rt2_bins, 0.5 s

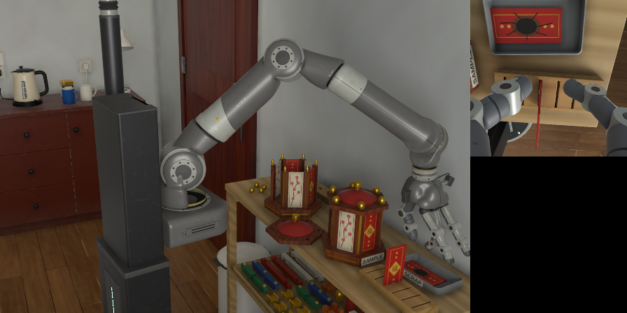R 533 -427 150, 9 -1 -100, -9 -100 0, 34, tips 0 -31 175, 30 123 159, 0 27 177, -30 123 158. Base. Camera -559 -1283 826, 49 81 -33, 85 -52 0

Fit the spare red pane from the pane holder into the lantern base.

0 76 144 150 109 146 116 198 128 128 129 128 128 128 128 128 128 128 128 128 128 128 128
